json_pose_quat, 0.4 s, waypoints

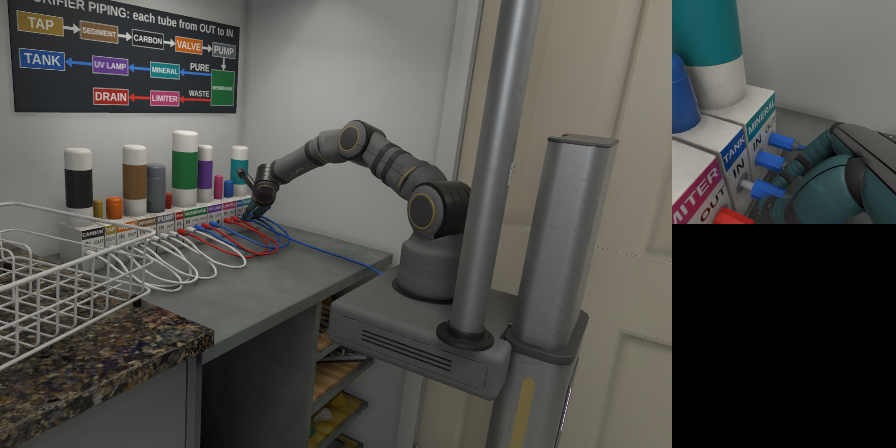R 706 -215 52, 65 11 -75, 2 -99 -14, 3, tips 14 29 104, 13 50 106, 6 38 52. Base. Camera -251 924 447, 48 -84 -26, -85 -52 9
{"arm": {"position": [0.706, -0.215, 0.052], "rotation": [0.067, -0.936, 0.016, -0.345], "gripper": 0.003, "thumb": [0.014, 0.029, 0.104], "index": [0.013, 0.050, 0.106], "middle": [0.006, 0.038, 0.052]}, "base": [0.000, 0.000, 0.000]}

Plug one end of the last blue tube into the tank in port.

{"arm": {"position": [0.718, -0.212, 0.052], "rotation": [0.065, -0.936, 0.021, -0.346], "gripper": 0.000, "thumb": [0.016, 0.052, 0.095], "index": [0.018, 0.026, 0.095], "middle": [0.006, 0.038, 0.053]}}
